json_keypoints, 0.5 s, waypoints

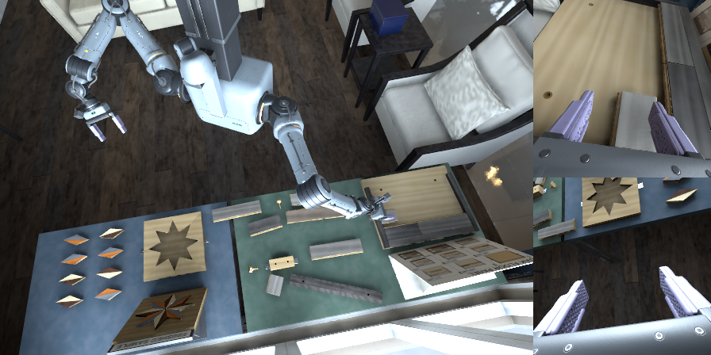R 294 -435 342, 35 45 -82, 56 -80 -20, 94. L 117 796 65, -39 68 -61, 87 50 0, 73. Base. Camera 670 445 1331, -37 -17 -91, -35 94 -4
{"right": {"points": [251.7, -489.8, 440.0, 261.8, -389.6, 353.4, 325.9, -480.9, 330.1]}, "left": {"points": [164.1, 713.8, 138.3, 157.3, 819.2, 64.6, 76.5, 772.7, 64.6]}, "base": [0.0, 0.0, 0.000]}

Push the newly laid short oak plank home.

{"right": {"points": [251.3, -490.2, 440.3, 261.4, -390.0, 353.6, 325.5, -481.4, 330.4]}, "left": {"points": [116.0, 683.0, 116.6, 108.8, 788.4, 43.0, 28.1, 741.8, 43.1]}, "base": [0.0, -0.1, 0.000]}
